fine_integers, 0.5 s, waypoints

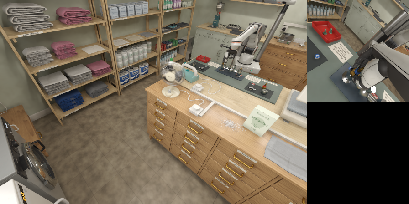R 513 -271 981, 0 -1 -100, -100 4 0, 22, tips 17 44 176, 34 86 178, 9 89 177, -14 61 79, -31 59 72. Base. Camera 2167 -426 1662, -69 -29 -66, -40 91 2
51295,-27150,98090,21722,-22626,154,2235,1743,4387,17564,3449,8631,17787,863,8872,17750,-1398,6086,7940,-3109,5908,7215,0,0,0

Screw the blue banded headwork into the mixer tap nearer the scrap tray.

51259,-27096,98173,16743,-26562,99,715,3056,8304,16051,3041,6677,17076,777,6984,16883,-1416,6119,7894,-3049,5907,7219,-6,-1,2
